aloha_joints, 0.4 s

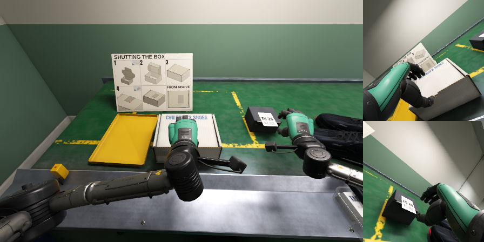R joints 35 76 -56 113 -32 -51 110, 575 -367 122, 71 -16 -68, 66 -15 73, 35, tips 15 22 124, 21 72 125, 4 72 125, -13 73 122, -28 75 109. L joints 49 24 -71 128 -17 -99 70, 453 -7 159, 50 1 -87, -87 -3 -50, 66, tips 15 -6 125, 21 -87 125, 4 -87 125, -13 -88 122, -28 -89 109. Torso joints 253. Base. Head 2 35. Camera 138 3 513, 75 3 -66, 3 -100 0
[0.847, 0.419, -1.234, 2.237, -0.292, -1.721, 1.230, 0.69, 0.015, -0.006, 0.125, 0.021, -0.087, 0.125, 0.004, -0.087, 0.125, -0.013, -0.088, 0.122, -0.028, -0.089, 0.109, 0.602, 1.321, -0.975, 1.980, -0.552, -0.883, 1.913, 0.37, 0.015, 0.022, 0.124, 0.021, 0.072, 0.125, 0.004, 0.072, 0.125, -0.013, 0.073, 0.122, -0.028, 0.075, 0.109, 0.253, 0.000, 0.000, 0.000, 0.035, 0.611]

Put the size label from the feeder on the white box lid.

[0.847, 0.419, -1.235, 2.238, -0.293, -1.721, 1.230, 0.68, 0.015, -0.007, 0.125, 0.021, -0.087, 0.126, 0.004, -0.087, 0.125, -0.013, -0.088, 0.122, -0.028, -0.089, 0.109, 0.641, 1.141, -0.976, 1.764, -0.614, -0.792, 1.891, 0.41, 0.015, 0.020, 0.124, 0.021, 0.074, 0.125, 0.003, 0.073, 0.125, -0.013, 0.074, 0.122, -0.028, 0.076, 0.109, 0.253, 0.000, 0.000, 0.000, 0.034, 0.610]
